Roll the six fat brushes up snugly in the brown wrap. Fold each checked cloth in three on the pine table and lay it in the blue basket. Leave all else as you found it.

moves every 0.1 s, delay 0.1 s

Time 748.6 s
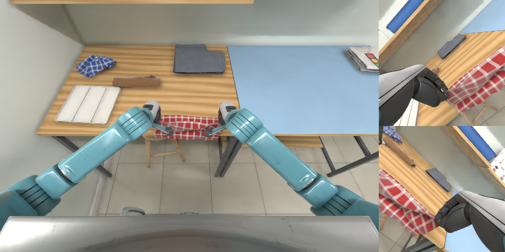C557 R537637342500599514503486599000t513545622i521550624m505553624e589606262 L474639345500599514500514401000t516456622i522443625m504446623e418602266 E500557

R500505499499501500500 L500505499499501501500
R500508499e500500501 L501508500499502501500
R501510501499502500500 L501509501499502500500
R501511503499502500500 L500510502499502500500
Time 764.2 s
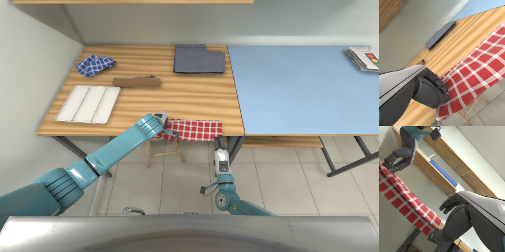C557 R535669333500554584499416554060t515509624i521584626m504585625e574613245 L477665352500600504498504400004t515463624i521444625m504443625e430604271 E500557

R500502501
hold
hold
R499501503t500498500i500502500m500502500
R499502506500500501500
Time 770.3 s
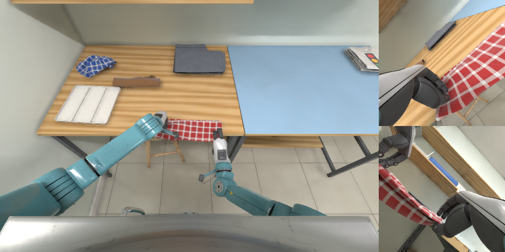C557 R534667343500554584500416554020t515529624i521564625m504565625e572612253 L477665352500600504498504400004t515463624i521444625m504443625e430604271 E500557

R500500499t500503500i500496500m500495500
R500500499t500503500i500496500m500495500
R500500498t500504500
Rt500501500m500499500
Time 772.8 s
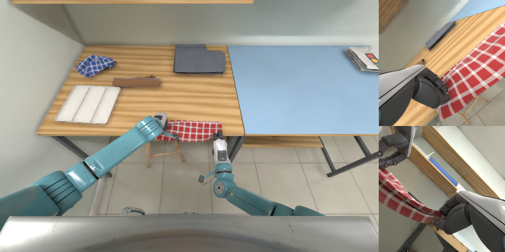C557 R534666342500554584500416554001t516539623i521555625m504555625e572612252 L477665350500600504498504400005t515463624i521443625m504443625e429604269 E500557

L500501495
hold
Lt500501500
hold
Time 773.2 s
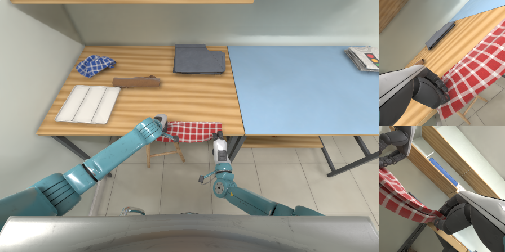C557 R534666342500554584500416554001t516539623i521555625m504555625e572612252 L477665349500600504498504400005t515463624i521443625m504443625e428605269 E500557

hold
hold
hold
L499498500t500504501i500497501m500497501
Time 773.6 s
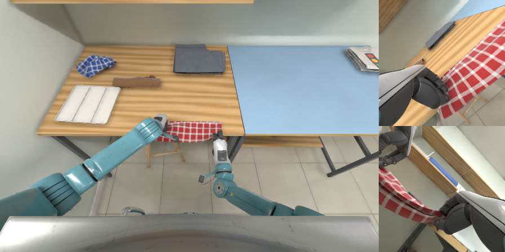C557 R534666342500554584500416554001t516539623i521555625m504555625e572612252 L477665348500600504498504400006t515463624i521443625m504443625e428605269 E500557

L499494500501499499500t500515502i500485502m500485502
L499488500503499499500t500527501i500475501m500473501
L499484499505499500500t500528500i500475500m500478500
L499484497506499500500i500481498m500483499
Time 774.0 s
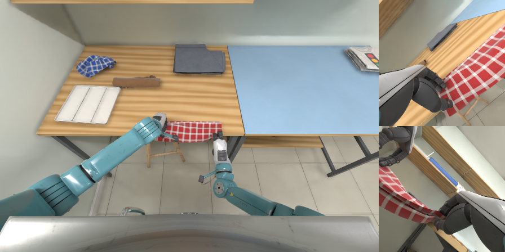C557 R534666342500554584500416554001t516539623i521555625m504555625e572612252 L477660348500600508499508400052t515487625i521420627m504420626e426605267 E500557

L499487495507499500500m500491499
L498491494508499500500i500496499
L498495492509500500500
L498497491510500500500
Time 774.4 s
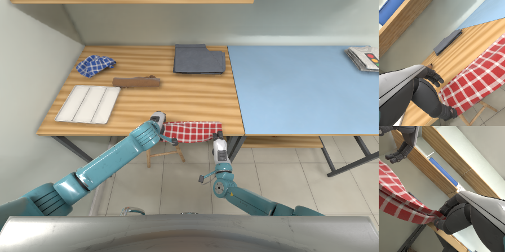C557 R534666342500554584500416554001t516539623i521555625m504555625e572612252 L476656346500598521500521402070t515496625i521411625m504411625e424607261 E500557

L498499490510500500500
L498499491510500500500
L498498491510500500500
L498499491510500500500e495502485
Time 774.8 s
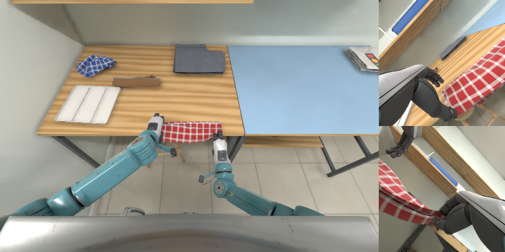C557 R534666342500554584500416554001t516539623i521555625m504555625e572612252 L475655342500594535501535406070t515496625i521411625m504411625e422609253 E500557

L499499490509500500500
L499499491509500500500
L498499491510500500500
L497500491510500500500
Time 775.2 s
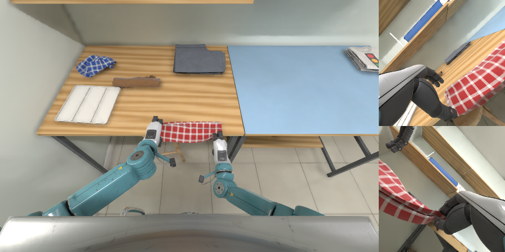C557 R534666342500554584500416554001t516539623i521555625m504555625e572612252 L474654339501588548500548412070t515496625i521411625m504411625e421610247 E500557

L497500491510500500500
L498502491510500500500
L499505491510500500500
L499507491509500500500
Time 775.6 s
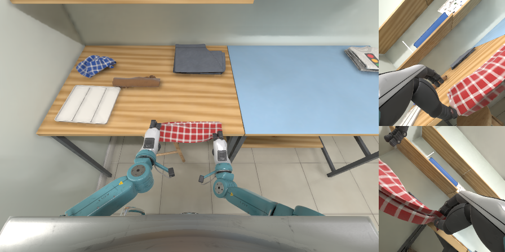C557 R534666342500554584500416554001t516539623i521555625m504555625e572612252 L474655336501581559501559419070t515496625i521411625m504411625e421610240 E500557

L499509491509500500500
L499510492510500500500
L499510492510500500500
L499510492510500500500
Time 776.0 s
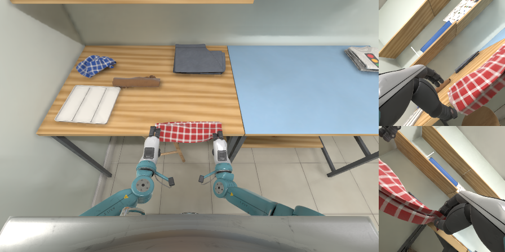C557 R534666342500554584500416554001t516539623i521555625m504555625e572612252 L473659332501570571500571430070t515496625i521411625m504411625e423611238 E500557

L499511493510500500500
L499513495509500500500
L499514498509500500500
L500515502508500500500
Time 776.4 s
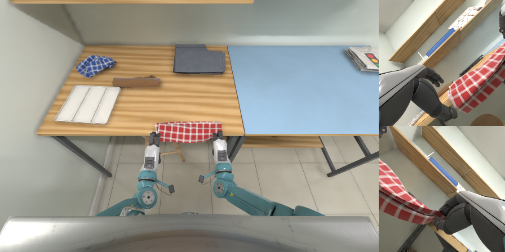C557 R534666342500554584500416554001t516539623i521555625m504555625e572612252 L473663331501561579500579439070t515496625i521411625m504411625e427612240 E500557

L500516504506500500500
L501513505504500500500
L500509504503500500500
hold
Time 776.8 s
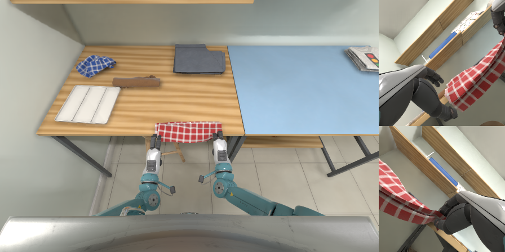C557 R534666342500554584500416554001t516539623i521555625m504555625e572612252 L473669333501554584500584446070t515496625i521411625m504411625e433613246 E500557

hold
L500500500
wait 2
L501501503500499501500t500503500i500497500m500497500
L502503506
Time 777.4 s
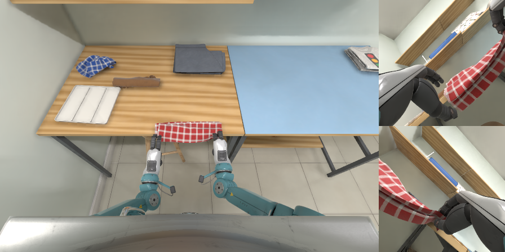C557 R534666342500554584500416554001t516539623i521555625m504555625e572612252 L473669333500554584500584446070t515496625i521411625m504411625e434613246 E500557

L503503508t500505500i500495500m500494500
L503503507t500503500i500497500m500497500
L502503508t500505500i500495500m500495500
L503504508t500503500i500497500
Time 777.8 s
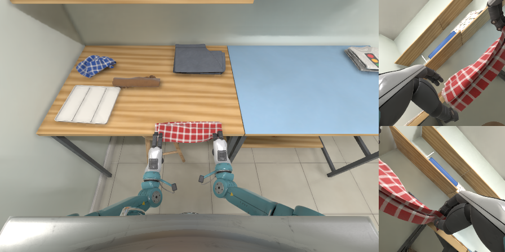C557 R534666342500554584500416554001t516539623i521555625m504555625e572612252 L474670336499554584500584446082t515502625i521405625m504405626e438613250 E500557

L503504508t500505500i500495500m500494500
L502503508t500503500m500497500
L502503507t500505500i500495500m500495500
L502504508t500503500
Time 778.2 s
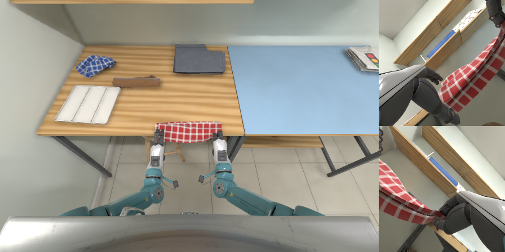C557 R534666342500554584500416554001t516539623i521555625m504555625e572612252 L475672340499554584500584446093t515507624i521399625m504400626e442612253 E500557

L502504508t500505499i500496499m500494500
L501503509
L501502512
L500501516
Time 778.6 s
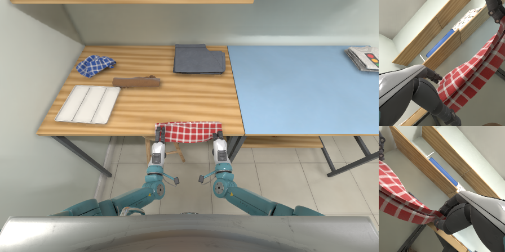C557 R534666342500554584500416554001t516539623i521555625m504555625e572612252 L475673344499554584500584446096t515511623i521397625m504394626e447611258 E500557

L500501518
L500501518
L500499513
Le503497505
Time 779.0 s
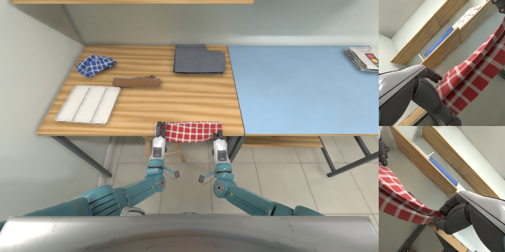C557 R534666342500554584500416554001t516539623i521555625m504555625e572612252 L475673351500554584500584446096t515511623i521397625m504394626e458607266 E500557

L499500501
R500500500
hold
hold
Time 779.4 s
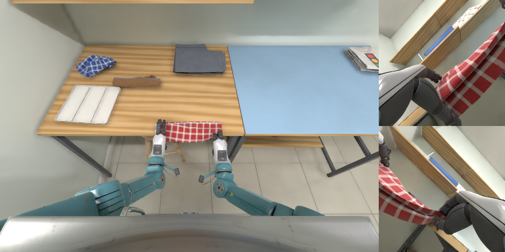C557 R534666342500554584500416554001t516539623i521555625m504555625e573612252 L475673351499554584500584446096t515511623i521397625m504394626e457607266 E500557

hold
hold
L500500499t500496501i500501500m500502499
L500498498500501500500t500494502m501500500
L500497497t500490502i500503500m500502500
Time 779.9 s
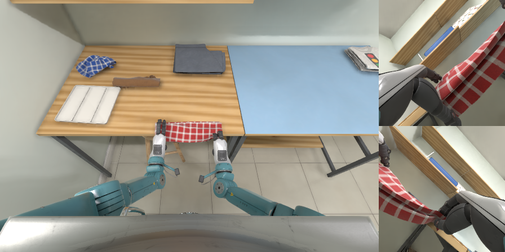C557 R534666342500554584500416554001t516539623i521555625m504555625e572612252 L475673351499554584500584446096t515510624i521399626m504395625e453608265 E500557

L499497498t500496500i500500499m500505500
L500496499i500498499m500505500e491503493
L500496499t500500499m500505500
L500496499i500496498m500505500
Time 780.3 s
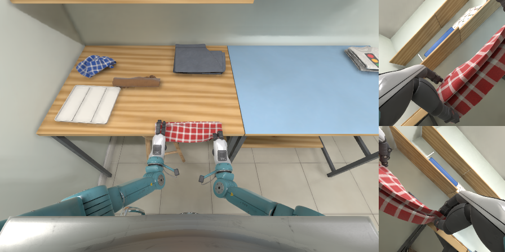C557 R534667342500554584500416554001t516539623i521555625m504555625e572612252 L475671350500554584500584446087t515504624i521405627m504400625e448610262 E500557

L500497499t500497500i500499498m500505500
L500497499t500496501i500495499m500501500
L500497499t500491501i500498500m500501500
L500497498t500498500i500498499m500502500
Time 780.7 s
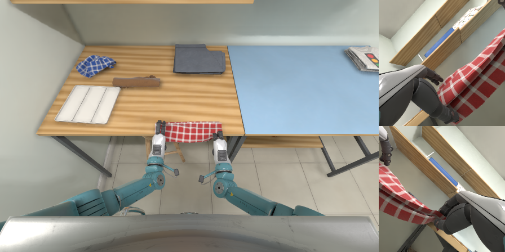C557 R534666342500554584500416554001t516539623i521555625m504555625e572612252 L475670350500554584500584446082t515499625i521401626m504404625e445610261 E500557

L500498497t500498499i500506499m500505500
L500499496t500499499i500509499m500505500
L500499496t500496500i500509499m500505500
L500498496t500496500i500504500m500505500
